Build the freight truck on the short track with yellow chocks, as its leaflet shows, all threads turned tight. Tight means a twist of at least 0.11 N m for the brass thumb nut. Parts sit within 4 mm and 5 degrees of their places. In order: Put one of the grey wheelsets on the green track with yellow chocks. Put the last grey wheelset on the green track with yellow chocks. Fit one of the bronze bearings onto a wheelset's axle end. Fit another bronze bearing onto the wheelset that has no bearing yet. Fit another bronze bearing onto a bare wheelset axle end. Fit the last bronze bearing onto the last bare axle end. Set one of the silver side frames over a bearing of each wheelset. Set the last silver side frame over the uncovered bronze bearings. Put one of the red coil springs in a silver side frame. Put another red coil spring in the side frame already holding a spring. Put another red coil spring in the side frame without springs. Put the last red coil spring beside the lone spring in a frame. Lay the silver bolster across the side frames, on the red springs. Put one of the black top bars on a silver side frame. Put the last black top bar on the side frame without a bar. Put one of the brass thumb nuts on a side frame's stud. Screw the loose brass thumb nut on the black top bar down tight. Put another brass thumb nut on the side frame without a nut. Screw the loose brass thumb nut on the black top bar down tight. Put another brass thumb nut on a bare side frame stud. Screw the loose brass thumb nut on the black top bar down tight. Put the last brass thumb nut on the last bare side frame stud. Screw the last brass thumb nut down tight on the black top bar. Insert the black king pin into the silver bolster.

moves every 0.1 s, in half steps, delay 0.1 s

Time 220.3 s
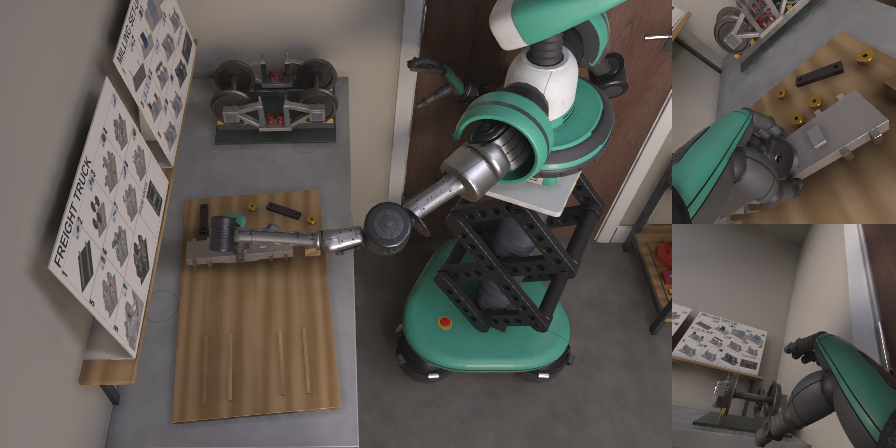C552 R549802602404515475480404521096t515488623i521606624m504606625r487607622l472604602e681800608 L441815476500600500510500400045t516483624i521423625m504423625r487423622l473424609e522765452

L501440513502496501500i499522495r500506499l500502500
L505430528502490501500
L505424545500482500500
L505422562501476498500
L506422571501472498500
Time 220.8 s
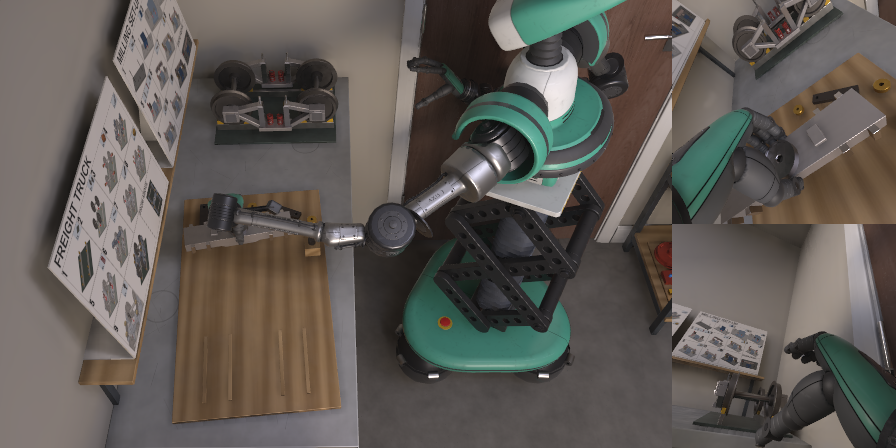C552 R549802601404515475480404521096t515488623i521606624m504606625r487607622l472604602e681800608 L441799484501600500520500402044t517483624i520423625m503423625r487424622l472426609e524761448

L507422576503470500500t500463488l500502500e505480489
L509422577503470500500
L508428582503470500500
L508440589502468501500
L509454595502466501500
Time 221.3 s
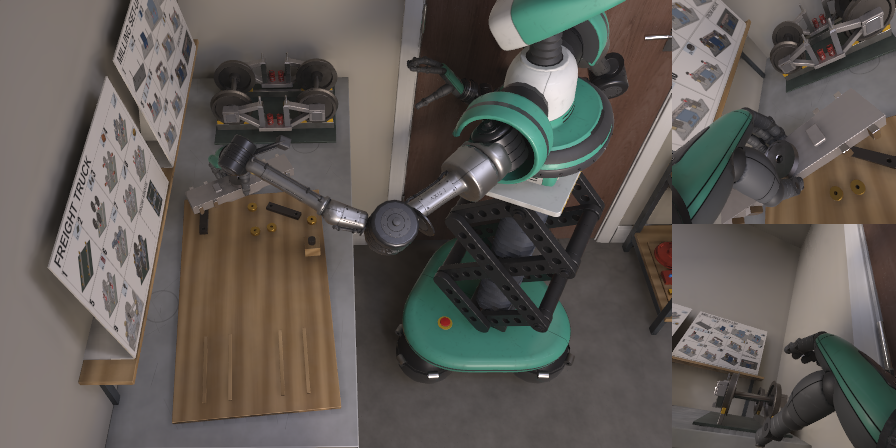C552 R549802602404515475480404521096t515488623i521606624m504606625r487607622l472604602e681800608 L443781505502600502546501411044t517483625i520423625m503423625r487424622l472427609e522757449

L510468600502466501500
L512480604502466501500t499463488m501512497r501506499l501501500
L514488605499466502500
L515490604499466502500
L515490604500466500500
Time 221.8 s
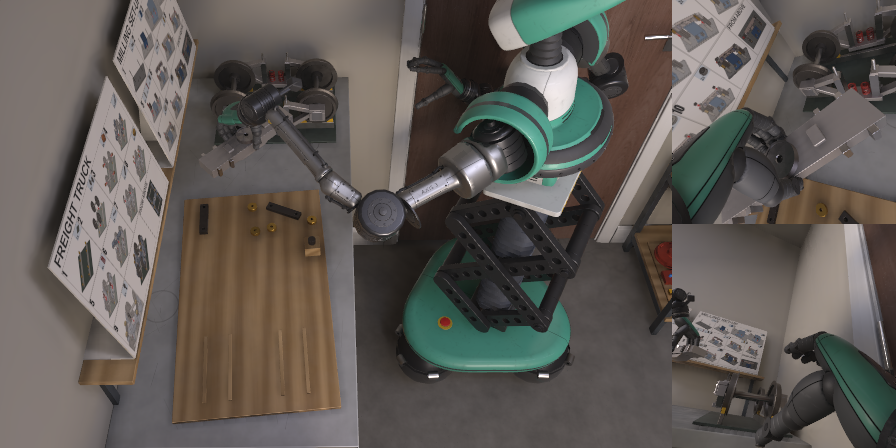C552 R549802602404515475480404521096t515488623i521606624m504606625r487607622l472604602e681800608 L445777533501600501572500431044t516483625i520423625m504423625r487424622l473427609e516760460

L516492602501466498500
L517492600500466497500e473496576
L518492599500464497500e474490585
L517490600500464497500e480490594
L517492600498464499500e486486600
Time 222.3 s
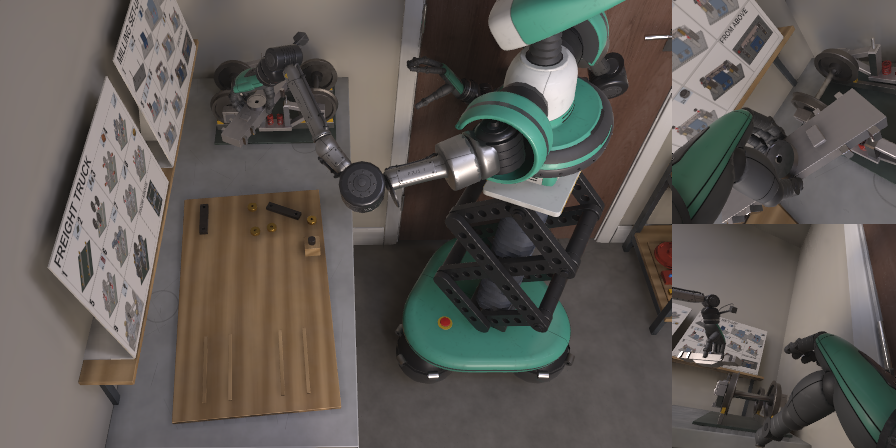C552 R549802602404515475480404522096t515488623i521606624m504606625r487607622l472604602e681800608 L449776558503600501589498455044t516483625i520423625m504423625r487424622l473427609e510760478

L516492602498466499500
L515492604499466502500
L513490602499466504500
L513492592499468504500t499463488l499501500
L511496579498472503500
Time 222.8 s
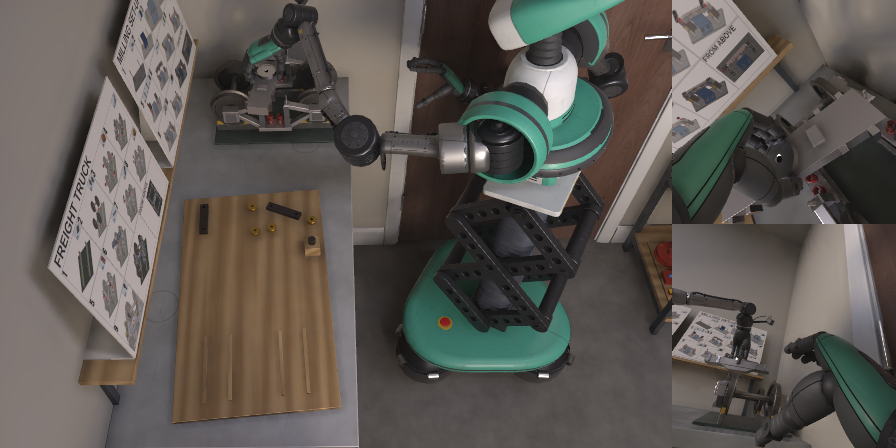C552 R549802602404515475480404522096t515488623i521606624m504606625r487607622l472604602e681800608 L452776586503600501599498487044t516483625i520423625m504423625r487424622l473427609e509755507

L507506559498480503500
L505520535499488504500
L502530514
L502534501
L501532498500500500500
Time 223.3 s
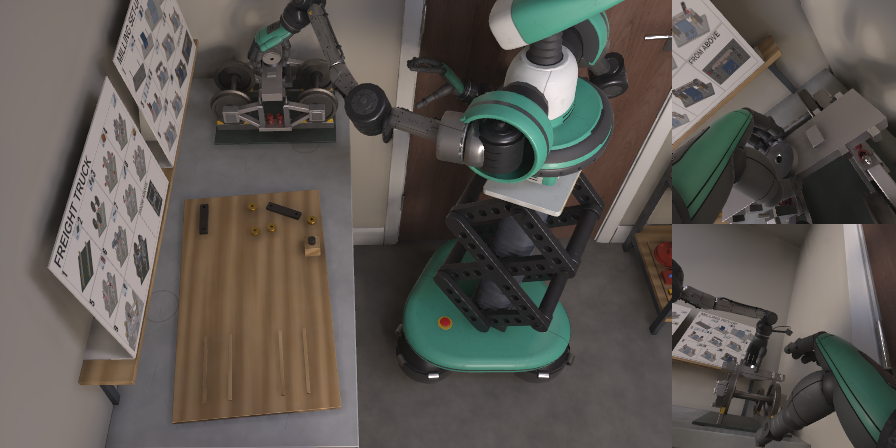C552 R549802602404515475480404522096t515488623i521606624m504606625r487607622l472604602e681800608 L454783600500600500600500503044t515483624i520423625m504423626r487424622l472428609e515754524

L501526498
L503514500
hold
L504492498
hold
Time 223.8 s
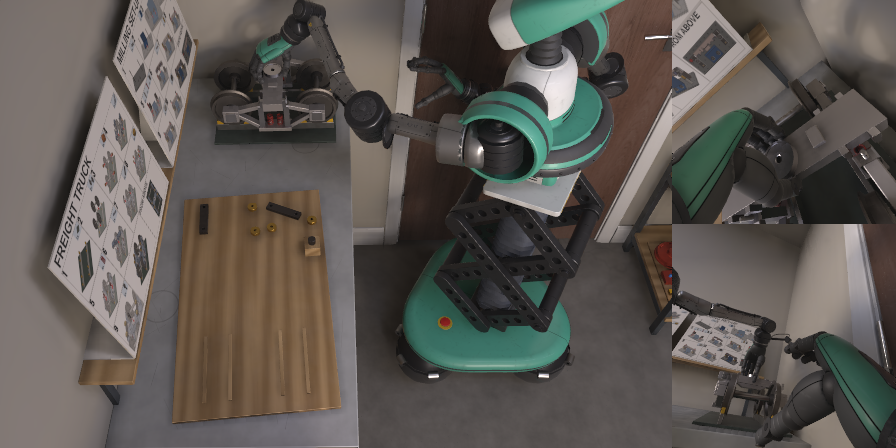C552 R549802602404515475480404522096t515488623i521606624m504606625r487607622l472604602e681800608 L454789600500600500600500503044t515483624i520423625m504423626r487423622l472428609e515757524

hold
hold
hold
L504490498
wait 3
L503492500498500499500
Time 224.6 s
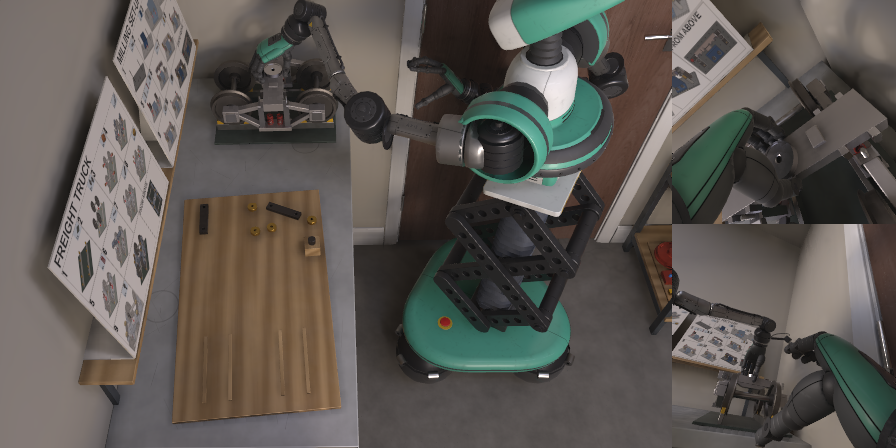C552 R549802602404515475480404522096t515488623i521606624m504606625r487607622l472604602e681800608 L454789600500600500600500503044t515483624i520423625m504423626r487423622l472428609e515757523

L503496500496502499500
L503498500496504499500
L503500500
L503502500
L501502498
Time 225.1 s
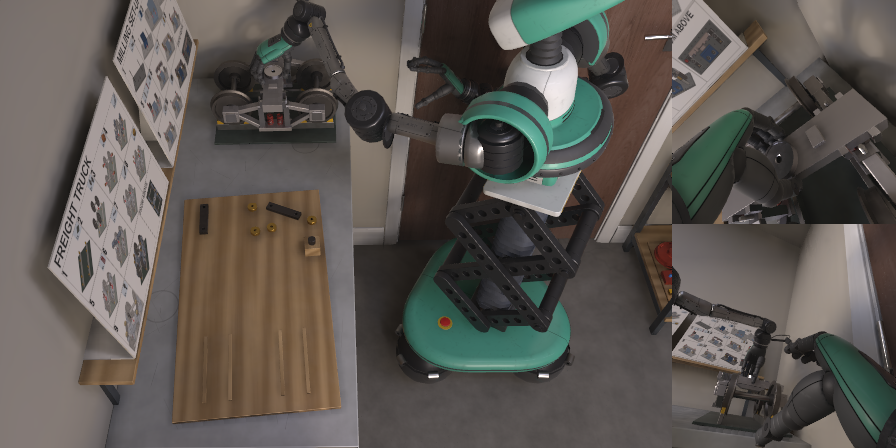C552 R549802602404515475480404522096t515488623i521606624m504606625r487607622l472604602e681800608 L454791600501600498600499502044t515483624i520423625m504423626r487423622l472428609e515757524

L501502498
L501502498
L503504500
L503504500
L503502500e498498499
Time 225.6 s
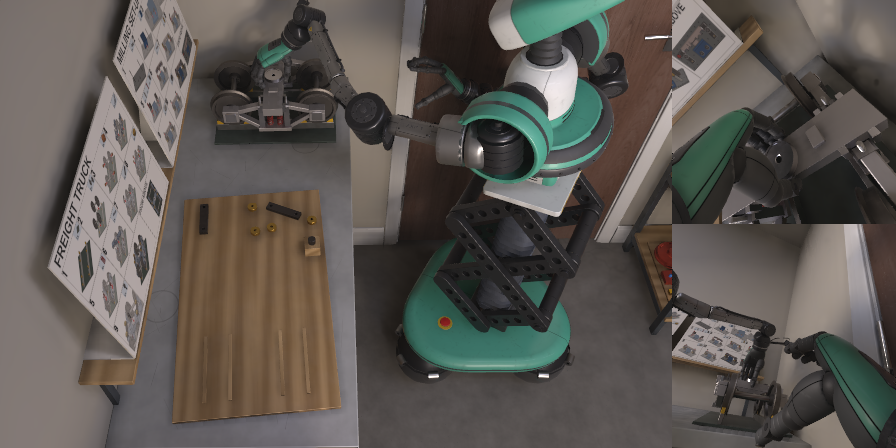C552 R549802602404515475480404522096t515488623i521606624m504606625r487607622l472604602e681800608 L454794600501600498600499502044t515483624i520423625m504423626r487423622l472428609e515759524

L503500500e498496499
L501502498
L503502500
L503502500
L503502500
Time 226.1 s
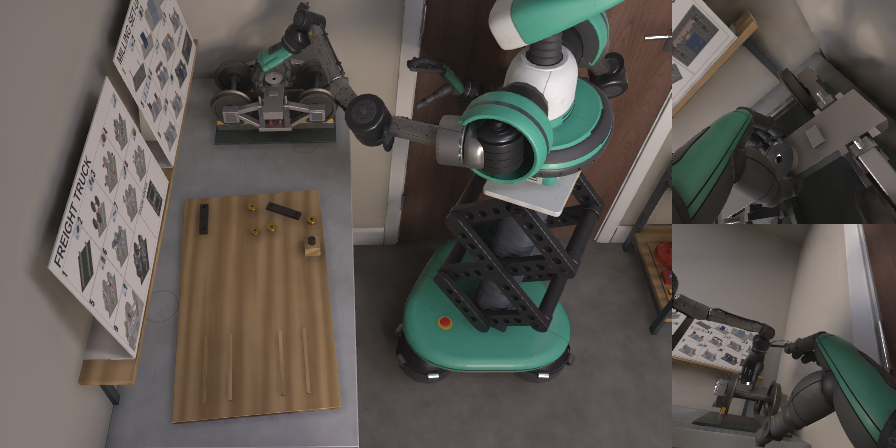C552 R549802602404515475480404522096t515488623i521606624m504606625r487607622l472604602e681800608 L454797600501600498600499502044t515483624i520423625m504423626r487423622l472428609e515760524

L503502500
L503502500
L503502500
L501504498
L501504498
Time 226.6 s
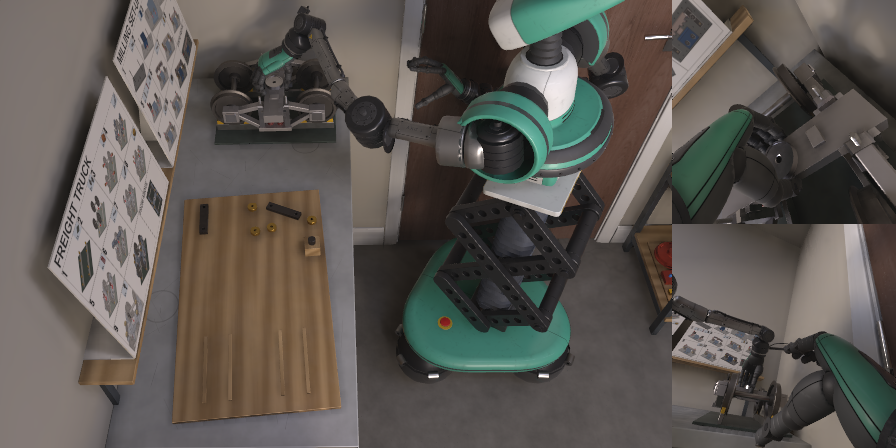C552 R549802602404515475480404522096t515488623i521606624m504606625r487607622l472604602e681800608 L454800600501600498600499502044t515483624i520423625m504423626r487423622l472428609e515761524

L503502500
L503498500
hold
hold
L500492500
hold
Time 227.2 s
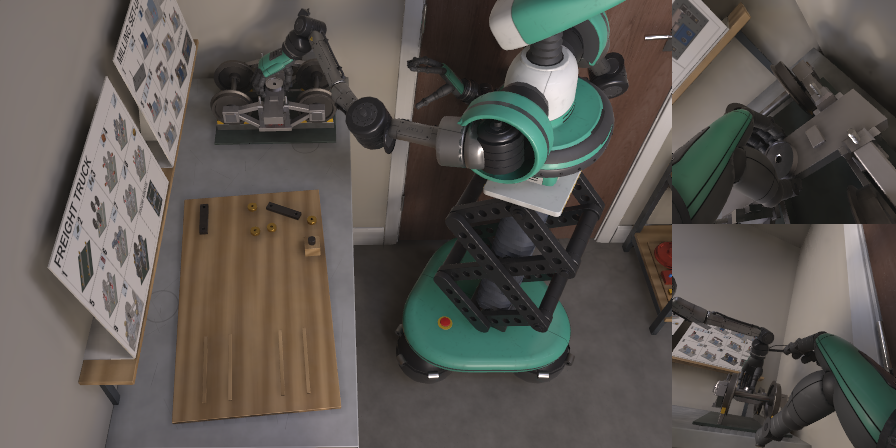C552 R549802602404515475480404522096t515488623i521606624m504606625r487607622l472604602e681800608 L454801600501600497600499502044t515483624i520423625m504423626r487423622l472428609e516761524

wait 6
Lt500465489i500521495l501500500
L503498500t499483497i500510499m500506499r500503499
Lt500501500i500499500m500500501r500499500l499500500
Lm500499500l500499500
Lt500501500i500498500m500498500r500498500l500498500
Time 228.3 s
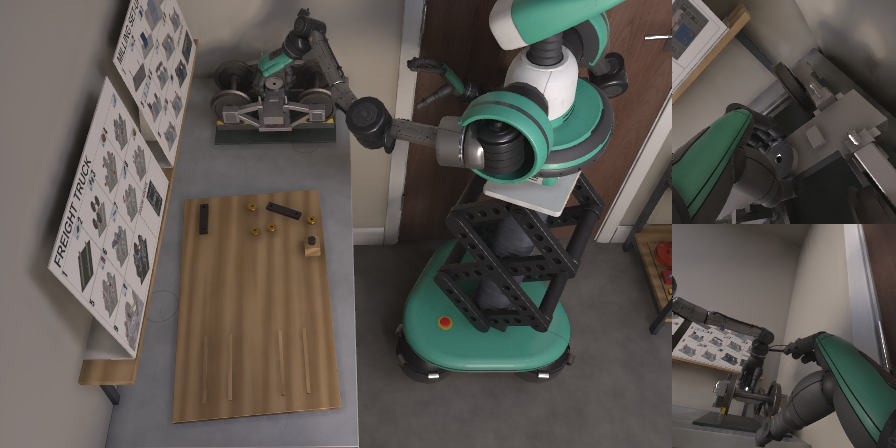C552 R549802602404515475480404522096t515488623i521606624m504606625r487607622l472604602e681800608 L454801600501600498600499502047t515484625i520422626m504422626r487422622l472428609e516762524

Lt500501500i500498500m500498499r500498500l500497500
Lt500503500i500497500m500497500r500497500l500496500
Lt500509499i500492499m500492499r500492500l501490500
Lt500512500i500488500m500488500r500488500l501486500
Lt500513500i500486500m500486500r500486499l501485498
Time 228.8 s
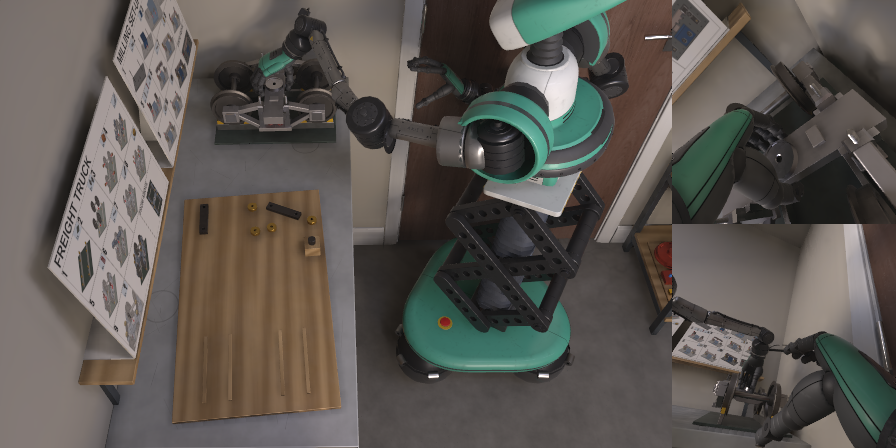C552 R549802602404515475480404522096t515488623i521606624m504606625r487607622l472604602e681800608 L454801600501600498600499502065t515493624i521413625m504413625r487413622l473416610e516762524

Li500492500m500492500r500492499
Li500498500l500495498
hold
L501486498m500501500l500499500
L501466498
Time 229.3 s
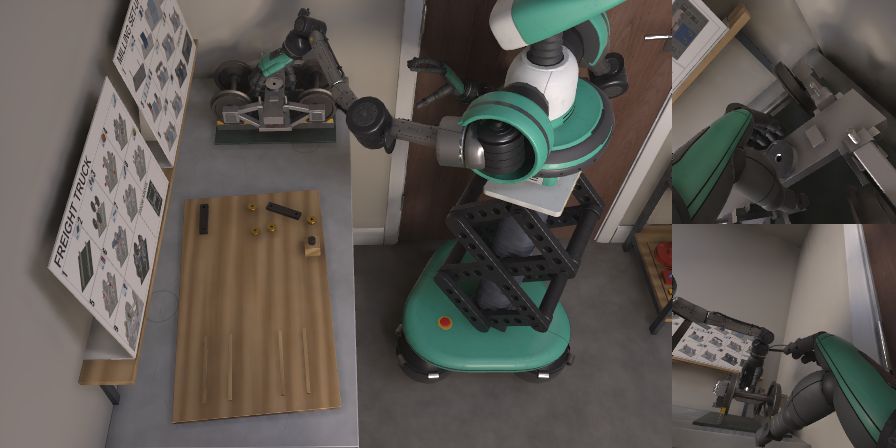C552 R549802602404515475480404522096t515488623i521606624m504606625r487607622l472604602e681800608 L454800600501600498600499502081t515501624i521406626m504405626r487405621l473406607e516761524

L500450493500502500500
L499442487501504498500l499498499
L494444464503510495500
L490452431509520491500
L487464408511526491500l500500501
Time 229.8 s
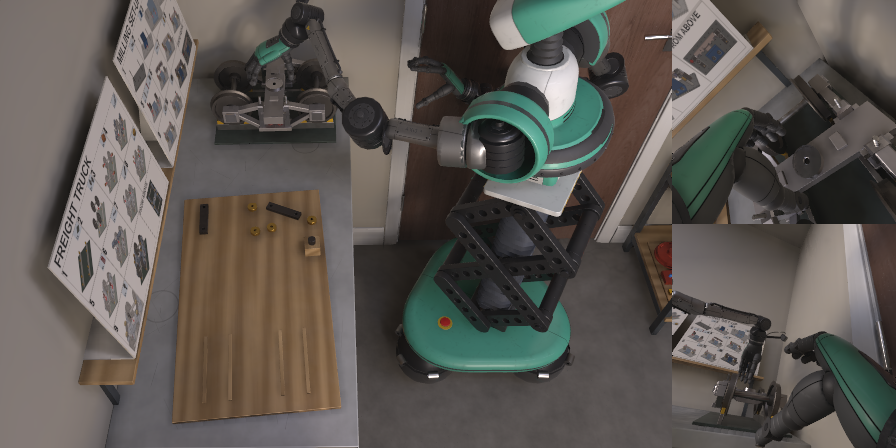C552 R549802602404514475480404522096t515488623i521606624m504606625r487607622l472604602e681800608 L453786592504600501600496493080t515501624i521406626m504406626r487405621l472404606e511759514

L490470397513526492500e480514383
L496480394512522494500l500501500e491514381
L505490396512516496500e503518382
L511502395512514496500l500498499
L512508393511514495500
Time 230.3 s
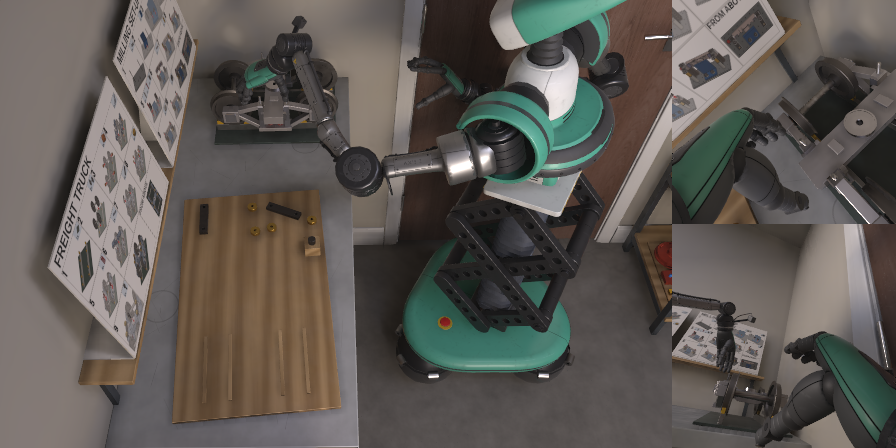C552 R549802602404515475480404522096t515488623i521606624m504606625r487607622l472604602e681800608 L453782564509599511596494474080t515501624i521406626m504406626r487405621l473408608e510764481

L510512392509514494500
L509516394510516493500
L511524398510514493500
L514532400509510494500
L519542403507506500500
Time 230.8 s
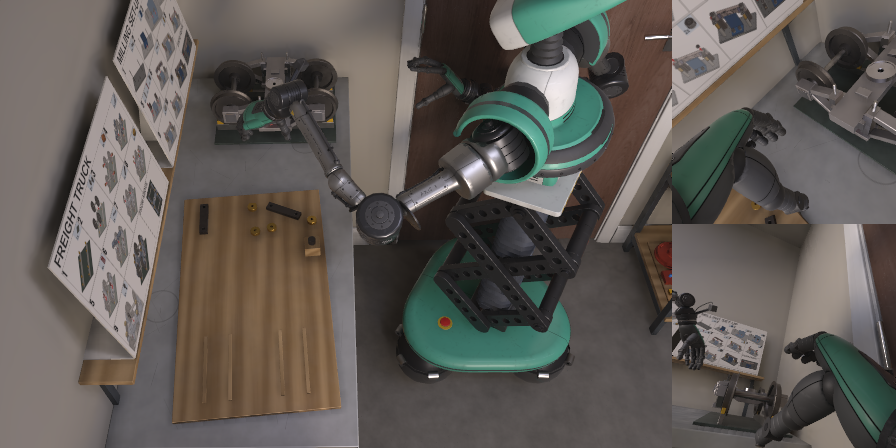C552 R549802602404515475480404521096t515488623i521606624m504606625r487607622l472604602e681800608 L456787536515597519592493462080t515501624i521406626m504406626r487405621l473407608e521764453

L523550409506500502500
L527552414505498503500
L526552415504498505500
L522554427505498503500
L518554444503498502500
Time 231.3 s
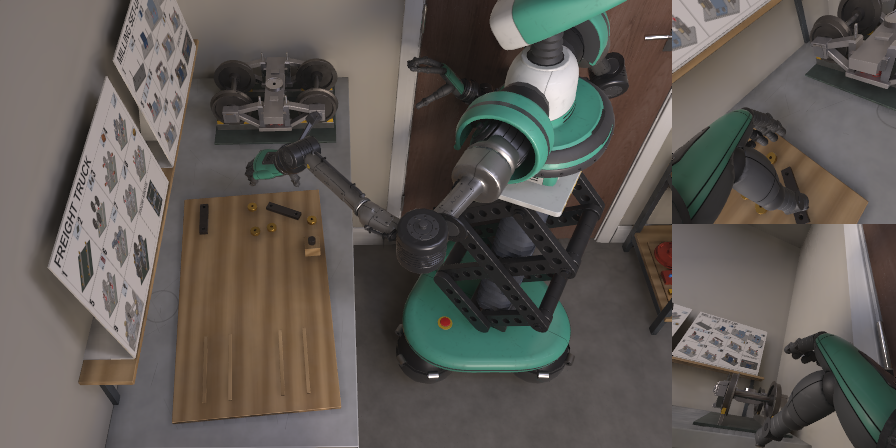C552 R549802602404514475480404521096t515488623i521606624m504606625r487607622l472604602e681800608 L463802513511596524593498462080t515501624i521406626m504406626r487405621l473407608e539745432

L510548465502500501500
L503538485
L501524496
hold
L500500500
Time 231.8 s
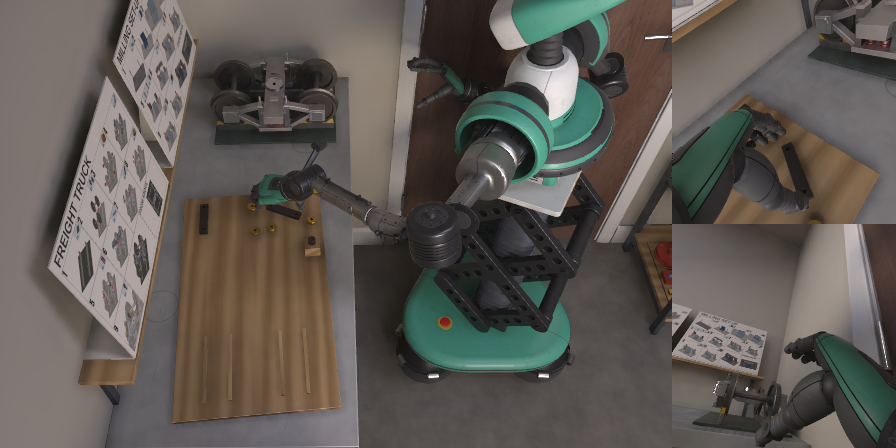C552 R549802602404515475480404521096t515488623i521606624m504606625r487607622l472604602e681800608 L464810508511596525593499462080t515501624i521406626m504406626r487405621l473407608e541741431

hold
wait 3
L499500502
hold
L497500500
hold
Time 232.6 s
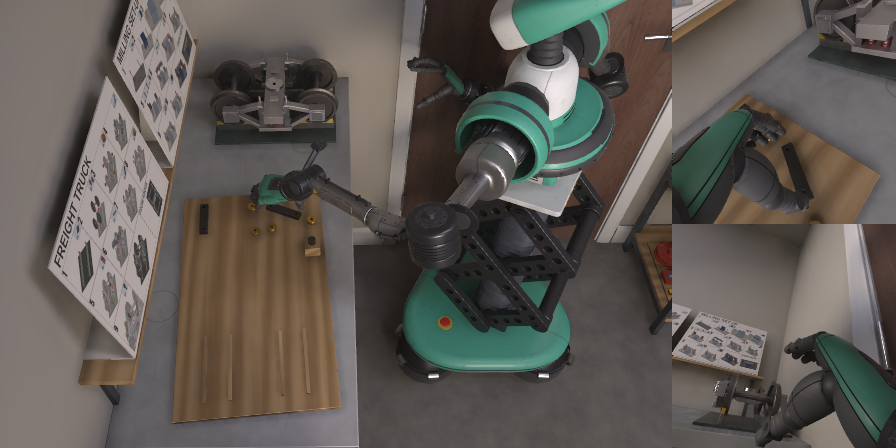C552 R549802602404515475480404522096t515488623i521606624m504606625r487607622l472604602e681800608 L463810508511596525593499462080t515501624i521406626m504406626r487405621l473407608e541742431

L500500500
hold
Lt500501500i499498500m500507499r500502500
Lt501505500i498494500m501528490r500521497l500506502
Lt501508499i496491499m501542472r501547478l504535498
Lt501509499i496492498m502540458r502548458l507553476
Lm503522464r503530455l505543453
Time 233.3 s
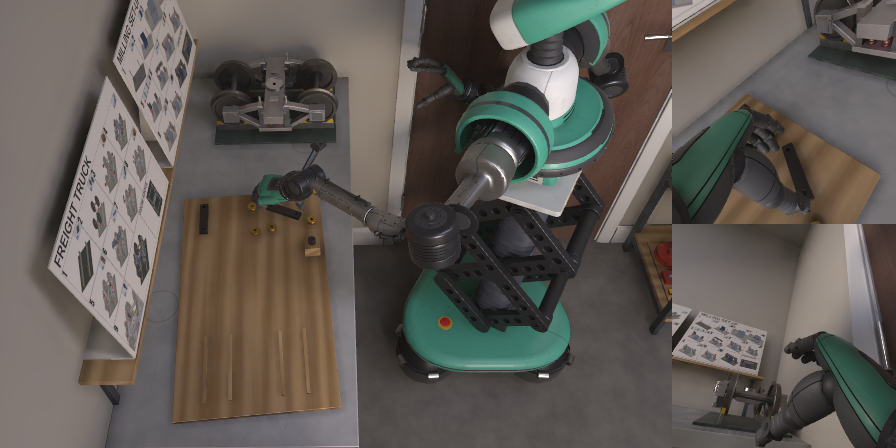C552 R549802602404515475480404521096t515488623i521606624m504606625r487607622l472604602e681800608 L463811508511596525593499462072t515507624i518397625m503443606r487442609l475432610e541742431

Lt500503499m502507479r502509468l503517457
Lm500501491l500500476
Lm500500495l500499494
Lr500500498l501500498
Lr500500498l500500498
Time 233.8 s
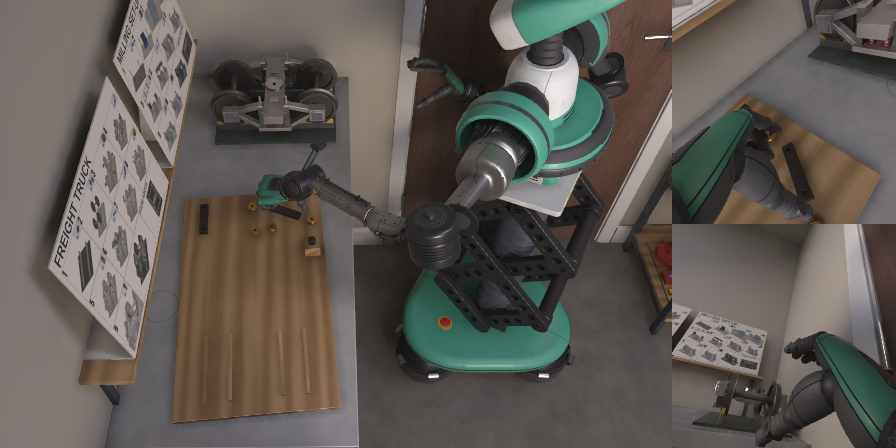C552 R549802602404515475480404521096t515488623i521606624m504606625r487607622l472604602e681800608 L463811508511596525593499462070t516512623i516397625m506456575r490460568l479462562e541742431

hold
hold
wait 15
L500516500t499498501i499499500
L500532500
L500534500
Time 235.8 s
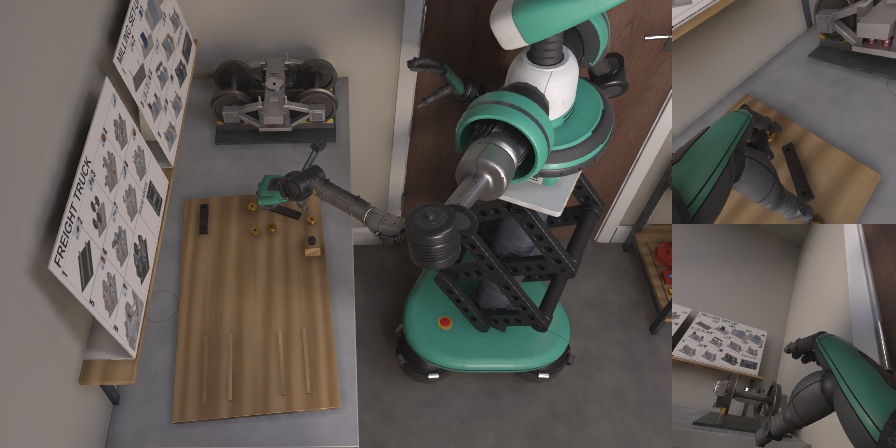C552 R549802602404514475480404521096t515488623i521606624m504606625r487607622l472604602e681800608 L464813508511596524593499462070t515511623i515396624m506456574r490460566l478462560e540743431

L500528500
L500522500
L500516500
hold
hold
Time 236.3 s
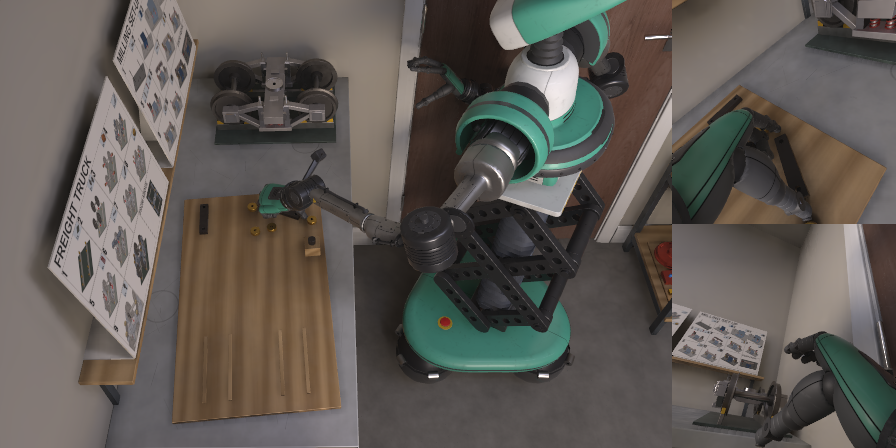C552 R549802602404515475480404521096t515488623i521606624m504606625r487607622l472604602e681800608 L463819508511596525593499462069t515510624i515396624m506456574r490460566l478462560e539746432

hold
Lt500495501i500509501
hold
Lt500494501i500507501
Lt500496500i500505500
Lt500498501i500504501
Lt500493501i500510501m500500498r500500498l500499498
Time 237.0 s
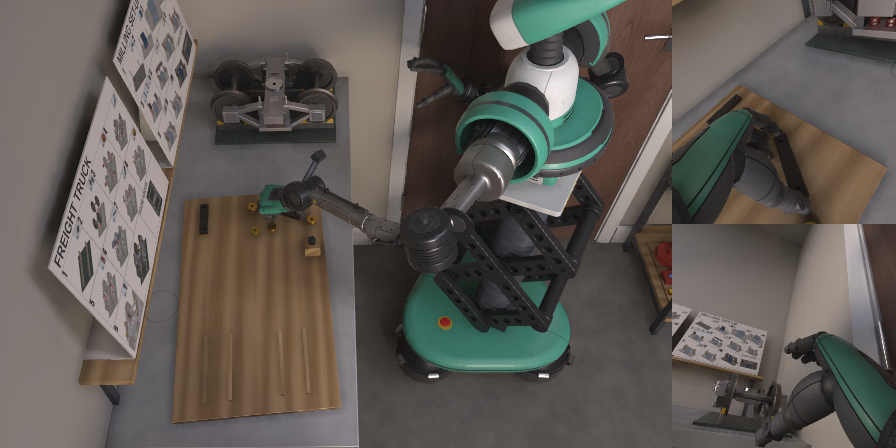C552 R549802602404515475480404521096t515488623i521606624m504606625r487607622l472604602e681800608 L463819508511596525593499462059t515505624i515405625m506456574r490460566l478462560e539746432

Lt501486502i501514501m500500497r500500497l501500497
Lt501484502i501515501m500500497r500500497l501499497
L500488500i501515501m500500497r500500497l501499497
L500468503t500485502m500500497r500500497
L496452517499496502500m500500497r500500497l500500498
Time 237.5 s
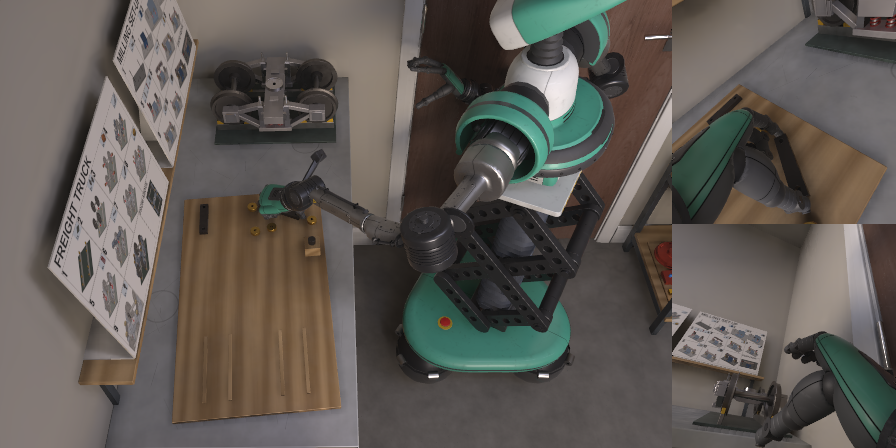C552 R549802602404515475480404521096t515488623i521606624m504606625r487607622l472604602e681800608 L463818508511596525593499462058t515504625i515407626m506456570r490460562l479460556e540745431

L492446536499492502500m500500497r500500497l500500498
L487444557500488503500
L484440574500486503500m500500497r500499497l500499498
L482438581499484502500e453570545
L481436582499484502500m500500497l500499498
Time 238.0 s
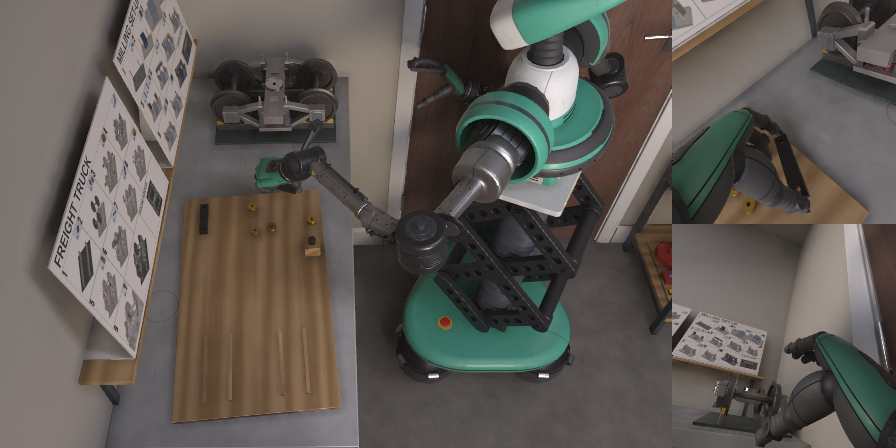C552 R549802602404515475480404521096t515488623i521606624m504606625r487607622l472604602e681800608 L461805520507597525595500470058t515504625i515407626m506456566r490460558l479460553e535753435

L482436585500484503500
L482438588499484502500m500499498r499499499l500499499
L484450592496484502500
L487468598493486503500
L492476602492490501500t501485502r500498499
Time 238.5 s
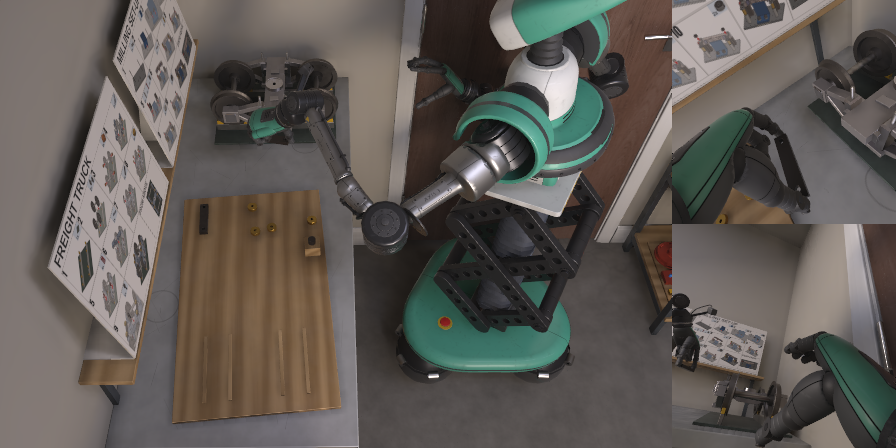C552 R549802602404515475480404521096t515488623i521606624m504606625r487607622l472604602e681800608 L455788546502597523599501486059t515504625i515407626m506455563r490458556l478458551e517769463

L495476604493494500500
L496474603e468486605
L496474603e477478599
L496476600500498500500
L497478601
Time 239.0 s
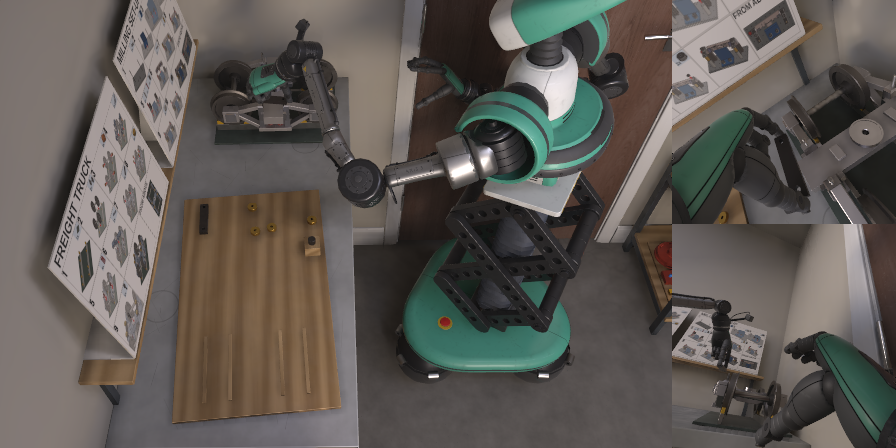C552 R549802602404515475480404522096t515488623i521606624m504606625r487607622l472604602e681801608 L454782572501598519600500490059t515504625i515407626m506455563r490457555l478458551e510767487

L499484602503496500500
L499488605504492501500
L500492603507490500500
L500496603507490500500
L500500593507492500500
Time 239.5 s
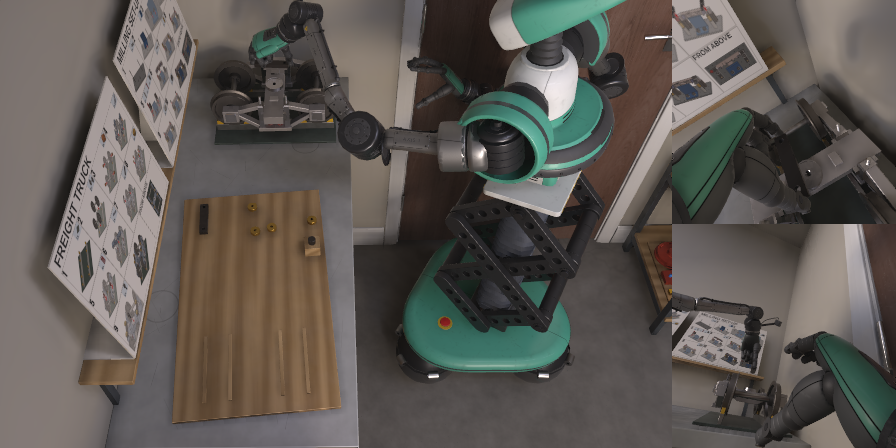C552 R549802602404515475480404522096t515488623i521606624m504606625r487607622l472604602e681800608 L453777603501598522600499497059t515504625i515407626m506455563r490457555l478458551e513757521

L501500582507492500500
L500508562506494502500
L499522539504496501500
L497532518
L497530505502498501500
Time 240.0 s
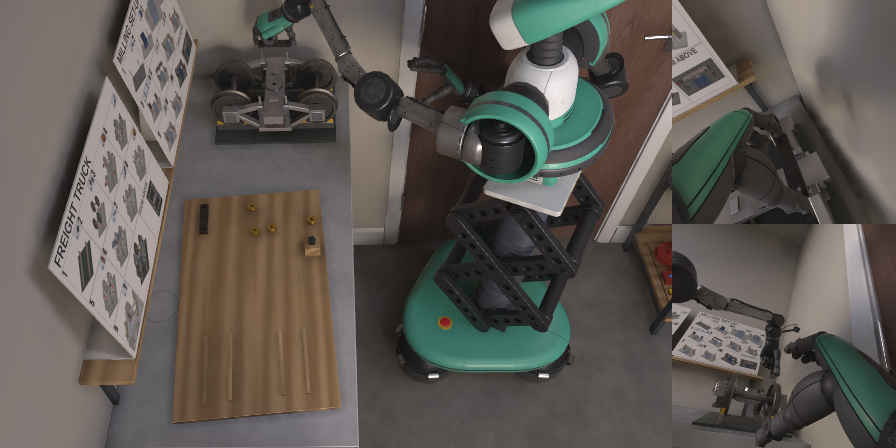C552 R549802602404514475480404522096t515488623i521606624m504606625r487607622l472604602e681800608 L454780620500597526600499502059t515504625i515407626m506455563r490457555l478458551e521752536

L497522500
L498510499502500501500
L501502498
hold
hold
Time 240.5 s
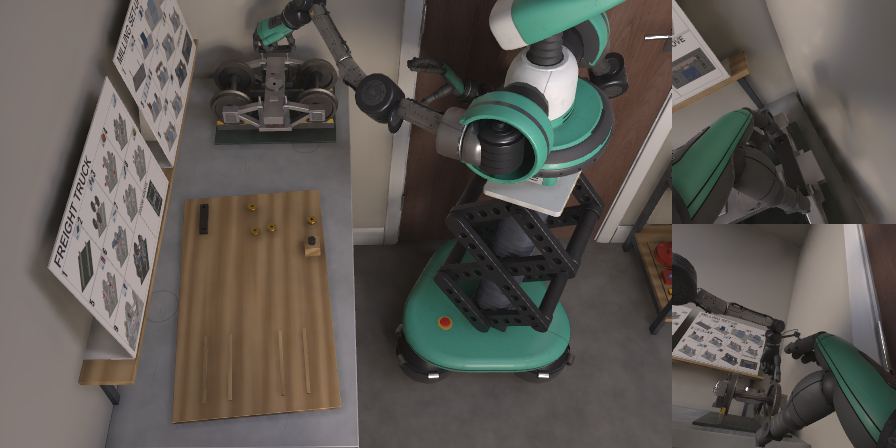C552 R549802602404515475480404522096t515488623i521606624m504606625r487607622l472604602e681800608 L454784621499596527600500503059t515504625i515407626m506455563r490457555l478458551e521754535

L498500499503500500500
L497502498504500501500
L495504497506500499500
L495504497506498499500
L497504498504498501500
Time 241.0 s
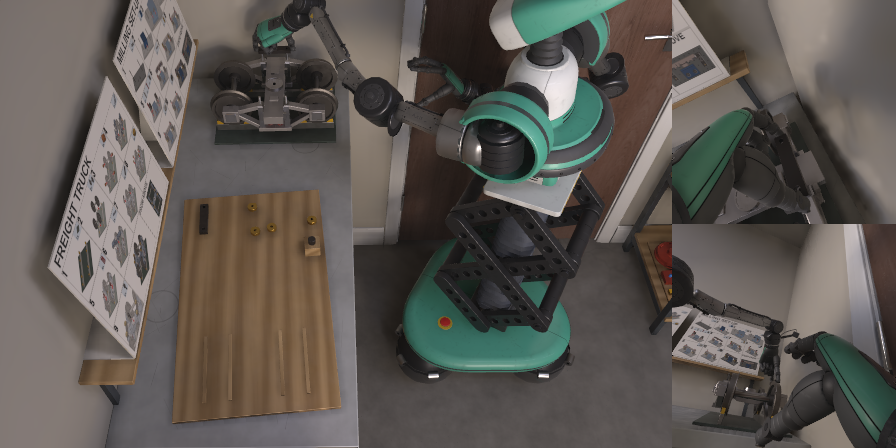C552 R549802602404515475480404522096t515488623i521606624m504606625r487607622l472604602e681800608 L453785620500595530600499503059t515504625i515407626m506455563r490457555l478458551e520756533

L500506500
L500508500
L500510500
L500512500
L500498500
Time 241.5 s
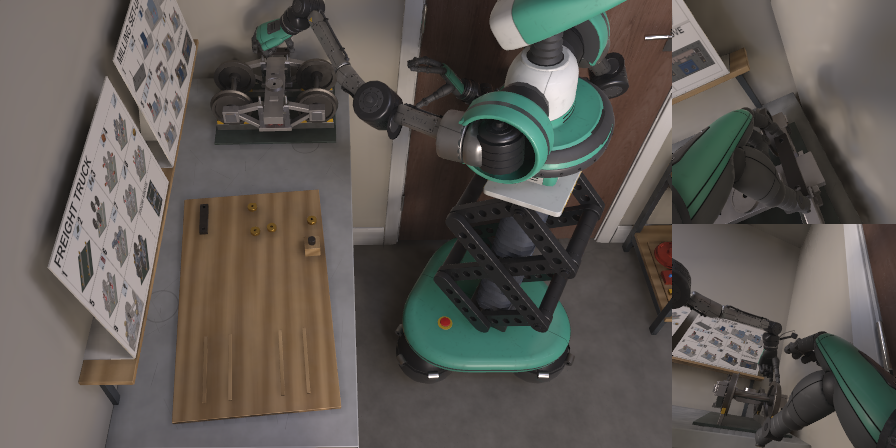C552 R549802602404514475480404521096t515488623i521606624m504606625r487607622l472604602e681800608 L453787620499595531600500504059t515505625i515407626m506455563r490457555l478458551e520757533

hold
hold
hold
hold
hold
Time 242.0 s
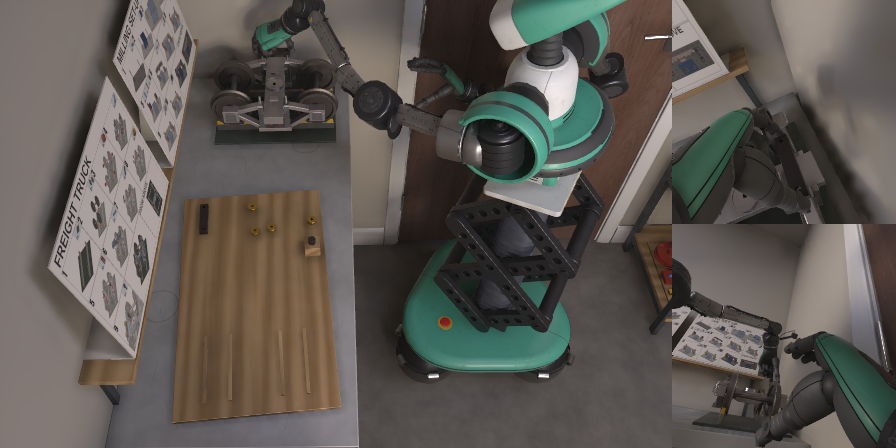C552 R549802602404514475480404522096t515488623i521606624m504606625r487607622l472604602e681800608 L453786620499595531600500504059t515505625i515407626m506455563r490457555l478458551e520757533

L500490500
L501482498
L501486498
hold
hold
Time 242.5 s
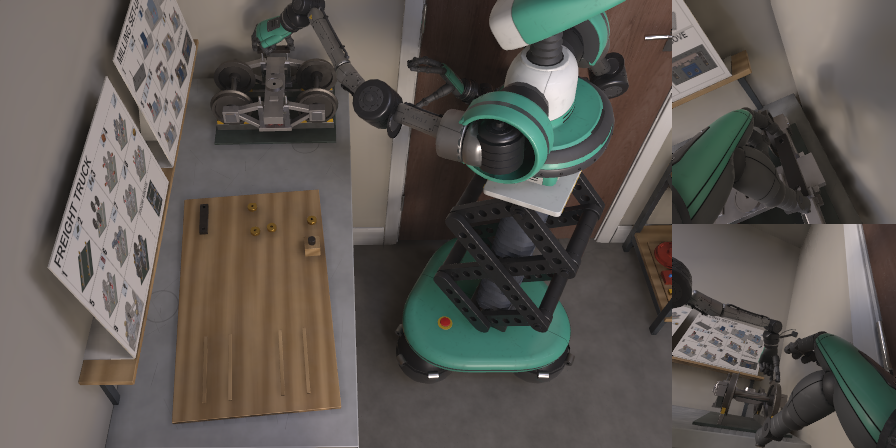C552 R549802602404515475480404522096t515488623i521606624m504606625r487607622l472604602e681800608 L453784620499595531600500504059t515505625i515407626m506455563r490457555l478458551e520756533

hold
L500500500506502502500
L501504498512502504500
L500506497509502504500
L500506500506500502500
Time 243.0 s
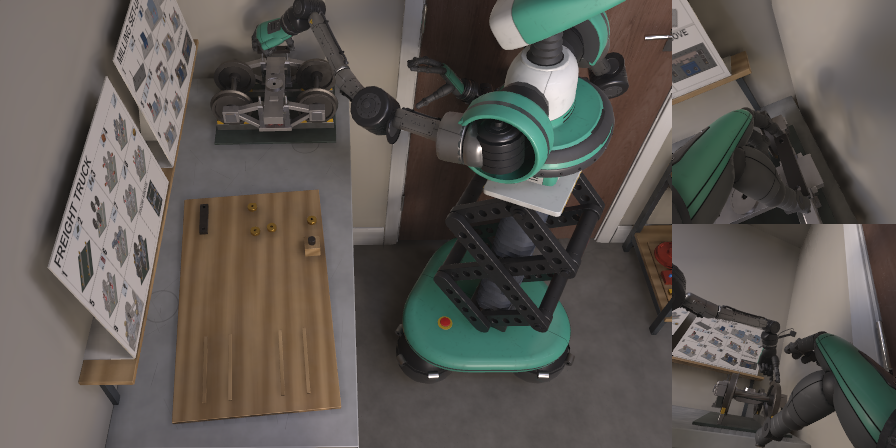C552 R549802602404515475480404521096t515488623i521606624m504606625r487607622l472604602e681800608 L452785620498593536600502503059t515505625i515407626m506455563r490457555l478458551e518760529

L500508500
L501510498
L501512498
L500514500
L500510500
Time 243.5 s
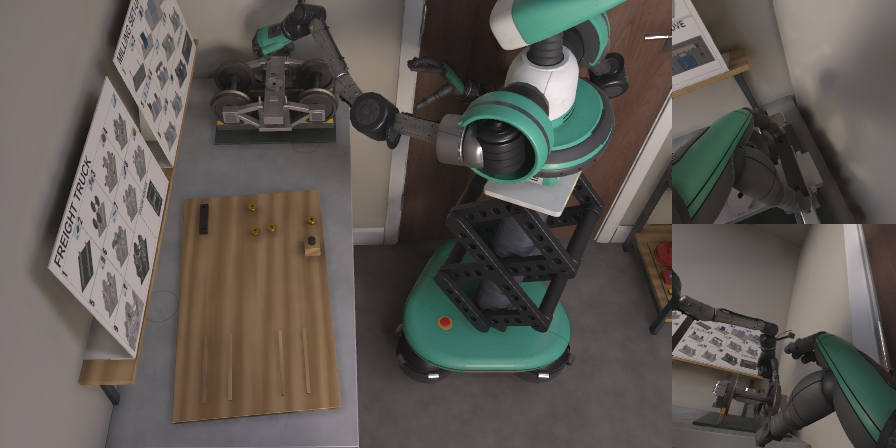C552 R549802602404515475480404521096t515488623i521606624m504606625r487607622l472604602e681800608 L453787620498593537600501503059t515505625i515407626m506455563r490457555l478458551e518761529

L500510500
L500510500
L500510500
L500508500
L500508500
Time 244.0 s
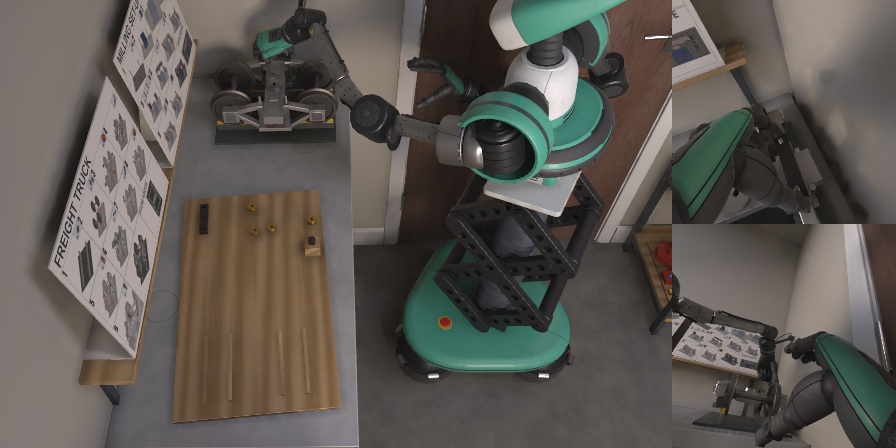C552 R549802602404515475480404522096t515488623i521606624m504606625r487607622l472604602e681800608 L453791621498593537600501503059t515505625i515407626m506455563r490457555l478458551e519763529

hold
hold
hold
L500500500t500492502i500507501
Lt500501500i500501500
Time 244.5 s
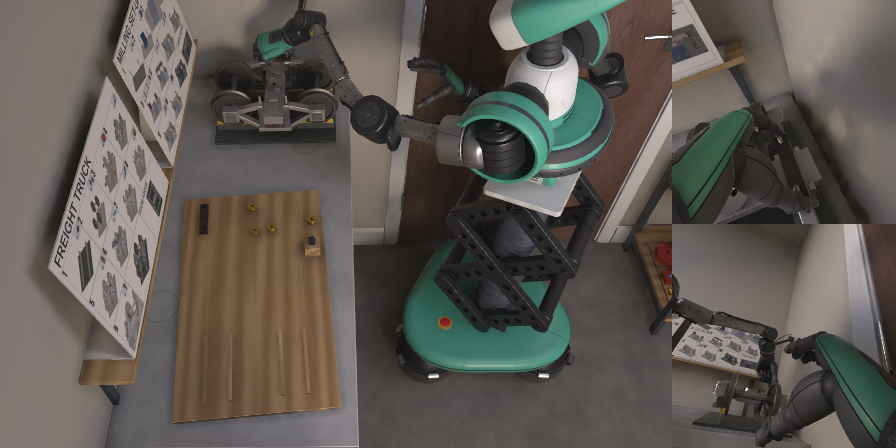C552 R549802602404515475480404522096t515488623i521606624m504606625r487607622l472604602e681800608 L453791621498593538600501503059t515505625i515407626m506455563r490457555l478458551e519764529

Li500499500
Lt500501500i500498500
Lt500501500i500498500
Lt500502499i500498500
Lt500504499i500492499m500501504r500502504l501502502
Lm500501506l500501503
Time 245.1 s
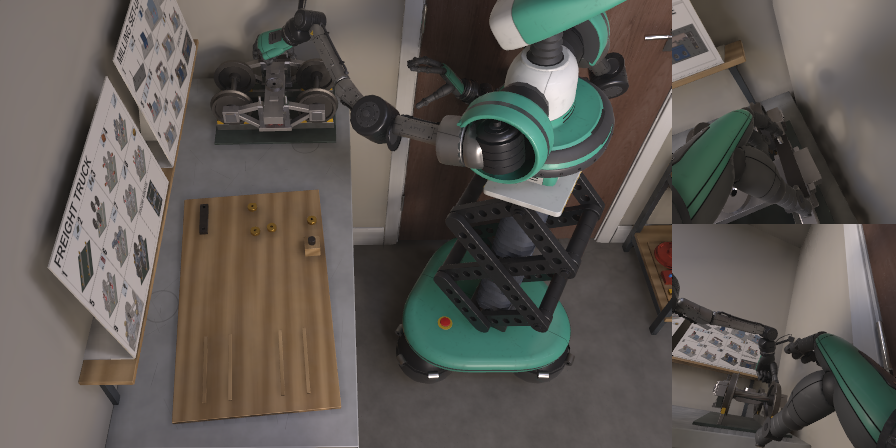C552 R549802602404515475480404522096t515488623i521606624m504606625r487607622l472604602e681800608 L453791621498593538600501503063t515508624i515404625m506455563r490457555l478458551e519763529

Lm500500506r500502507l501502506
Lt500499500m500500506r500500504l500500504
L500488500t500499500m500500505r500500503l500500502
L500466500m500501504r500500502l500500502
L501456498r500500502
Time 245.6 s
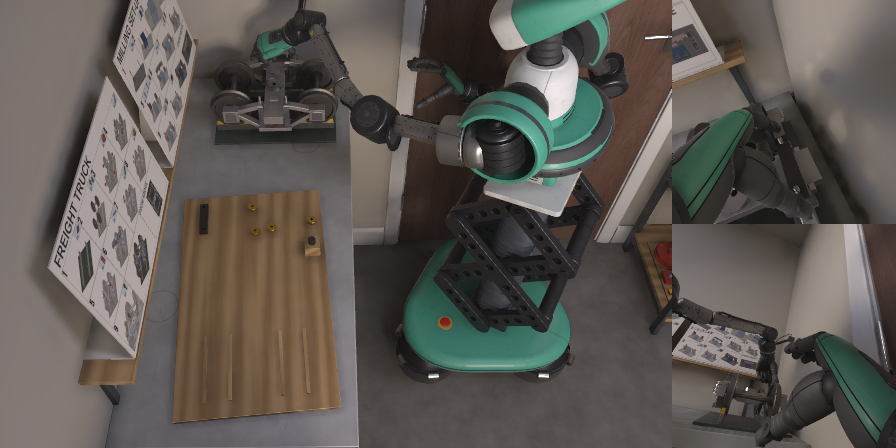C552 R549802602404515475480404522096t515488623i521606624m504606625r487607622l472604602e681800608 L452790621498593537600501503069t515510623i515396624m506456572r490459563l478460557e518762529

L501460498m500500501r500500502
L500474500r500500502l500500501
hold
L500498500r500501501
hold
